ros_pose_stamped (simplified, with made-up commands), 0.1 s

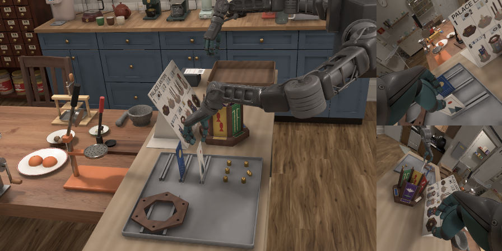R 574 -410 295, 0 0 -100, 50 87 0, 28, tips 15 26 124, 24 68 125, 6 69 125, -10 41 66. L 605 225 179, -6 1 -100, -99 10 6, 20, tips 15 -29 125, 21 -65 126, 4 -64 126, -12 -64 122. Base. Camera 435 1578 988, 13 -87 -48, -99 -11 -7
right_pose: {position: {x: 0.5744, y: -0.4100, z: 0.2954}, orientation: {x: 0.257, y: 0.966, z: -0.001, w: 0.002}}
right_gripper: {position: 0.0277}
right_thumb: {thumb_x: 0.0154, thumb_y: 0.0258, thumb_z: 0.1239}
right_index: {index_x: 0.0241, index_y: 0.0683, index_z: 0.1253}
right_middle: {middle_x: 0.0060, middle_y: 0.0687, middle_z: 0.1253}
right_ring: {ring_x: -0.0099, ring_y: 0.0405, ring_z: 0.0657}
left_pose: {position: {x: 0.6046, y: 0.2250, z: 0.1794}, orientation: {x: 0.670, y: -0.742, z: -0.023, w: 0.022}}
left_gripper: {position: 0.0203}
left_thumb: {thumb_x: 0.0146, thumb_y: -0.0292, thumb_z: 0.1246}
left_index: {index_x: 0.0205, index_y: -0.0647, index_z: 0.1258}
left_middle: {middle_x: 0.0043, middle_y: -0.0642, middle_z: 0.1255}
left_ring: {ring_x: -0.0122, ring_y: -0.0645, ring_z: 0.1218}
base: {forward: 0.0000, left: 0.0000, turn_left: 0.000}

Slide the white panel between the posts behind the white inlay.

right_pose: {position: {x: 0.5743, y: -0.4103, z: 0.2955}, orientation: {x: 0.257, y: 0.966, z: -0.001, w: 0.002}}
right_gripper: {position: 0.0271}
right_thumb: {thumb_x: 0.0154, thumb_y: 0.0254, thumb_z: 0.1240}
right_index: {index_x: 0.0241, index_y: 0.0683, index_z: 0.1252}
right_middle: {middle_x: 0.0061, middle_y: 0.0682, middle_z: 0.1245}
right_ring: {ring_x: -0.0099, ring_y: 0.0402, ring_z: 0.0654}
left_pose: {position: {x: 0.6046, y: 0.2250, z: 0.1714}, orientation: {x: 0.669, y: -0.743, z: -0.023, w: 0.022}}
left_gripper: {position: 0.0204}
left_thumb: {thumb_x: 0.0149, thumb_y: -0.0297, thumb_z: 0.1246}
left_index: {index_x: 0.0205, index_y: -0.0648, index_z: 0.1258}
left_middle: {middle_x: 0.0035, middle_y: -0.0640, middle_z: 0.1255}
left_ring: {ring_x: -0.0122, ring_y: -0.0638, ring_z: 0.1217}
base: {forward: 0.0000, left: -0.0002, turn_left: 0.000}
